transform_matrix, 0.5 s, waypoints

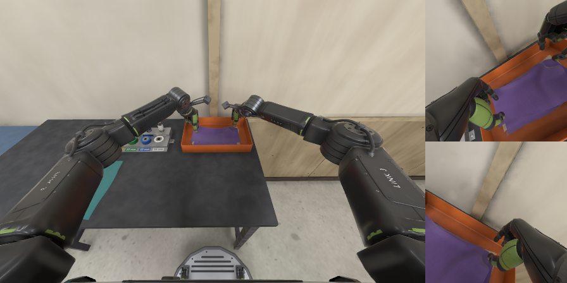R 705 -110 930, 15 15 -98, 99 1 15, 16, tips 15 25 124, 15 69 125, 7 43 74, -10 40 66, -21 39 59. L 652 79 925, -16 -15 -98, -99 1 16, 17, tips 15 -25 124, 15 -69 126, 6 -44 74, -10 -40 66, -22 -39 60. Base. Head 0 46. Camera 106 0 1396, 69 0 -72, 0 -100 0
right matrix: -0.035 0.988 0.148 0.705 0.988 0.011 0.153 -0.110 0.150 0.152 -0.977 0.930; gripper: 0.016; thumb: 0.015 0.025 0.124; index: 0.015 0.069 0.125; middle: 0.007 0.043 0.074; ring: -0.010 0.040 0.066; little: -0.021 0.039 0.059
left matrix: 0.016 -0.987 -0.157 0.652 -0.989 0.007 -0.146 0.079 0.146 0.158 -0.977 0.925; gripper: 0.017; thumb: 0.015 -0.025 0.124; index: 0.015 -0.069 0.126; middle: 0.006 -0.044 0.074; ring: -0.010 -0.040 0.066; little: -0.022 -0.039 0.060
base: 0.000 0.000 0.000
head: -0.001 0.801

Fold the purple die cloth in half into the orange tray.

right matrix: -0.035 0.988 0.149 0.705 0.988 0.012 0.153 -0.110 0.150 0.152 -0.977 0.930; index: 0.015 0.068 0.125; middle: 0.007 0.043 0.075; ring: -0.010 0.041 0.066; little: -0.021 0.040 0.059
left matrix: 0.022 -0.974 -0.227 0.631 -0.989 0.012 -0.146 0.084 0.145 0.227 -0.963 0.897; thumb: 0.014 -0.025 0.124; little: -0.021 -0.039 0.060
